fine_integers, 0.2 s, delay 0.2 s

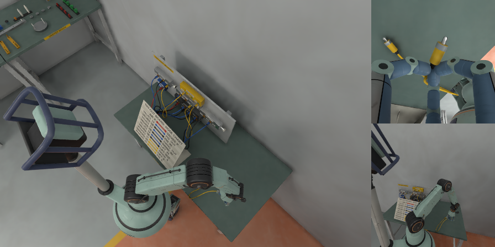R 200 -405 851, -3 12 -99, -90 42 8, 0, tips 0 -12 132, 9 5 132, 0 1 133. Base. Camera -56 -312 2278, 37 21 -90, 46 -89 -2
19975,-40518,85100,-16565,26182,1910,3,0,-1209,13208,945,519,13174,-23,115,13286,0,0,0

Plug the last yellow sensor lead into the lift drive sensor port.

19485,-38491,79522,-16306,26372,1906,0,0,-195,12516,-255,-127,12179,1274,-730,11990,3,-5,0
